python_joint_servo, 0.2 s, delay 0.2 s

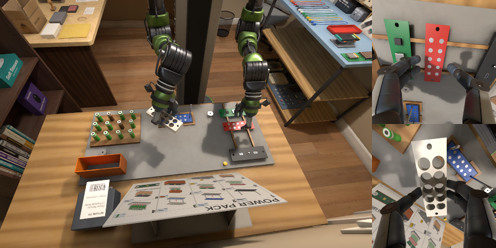R joints -8 5 111 -30 -87 -136, 524 -214 153, 0 0 -100, -74 67 0, 42, tips 0 -30 145, 12 30 146, -12 30 146. L joints -15 -1 103 -10 -63 -163, 506 123 63, -2 -1 -100, 100 0 -2, 52, tips 0 35 146, 12 -34 147, -12 -34 147. Torso joints 693. Base. Camera 900 -199 688, -54 9 -84, 12 99 3
right.servo_j([-0.142, 0.079, 1.935, -0.524, -1.526, -2.371])
right.gripper.move(0.042)
right.move_thumb(0.000, -0.030, 0.145)
right.move_index(0.012, 0.030, 0.146)
right.move_middle(-0.012, 0.030, 0.146)
left.servo_j([-0.262, -0.026, 1.791, -0.175, -1.108, -2.853])
left.gripper.move(0.052)
left.move_thumb(0.000, 0.035, 0.146)
left.move_index(0.012, -0.034, 0.147)
left.move_middle(-0.012, -0.034, 0.147)
torso.move(0.693)
base.move(0.000, 0.000, 0.000)

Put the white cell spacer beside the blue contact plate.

right.servo_j([-0.209, -0.151, 2.179, -0.209, -1.362, -2.847])
right.gripper.move(0.027)
right.move_thumb(0.000, -0.016, 0.142)
right.move_index(0.012, 0.017, 0.144)
right.move_middle(-0.012, 0.017, 0.144)
left.servo_j([-0.261, -0.025, 1.789, -0.176, -1.107, -2.853])
left.move_thumb(0.000, 0.036, 0.146)
left.move_index(0.012, -0.035, 0.147)
left.move_middle(-0.012, -0.035, 0.147)
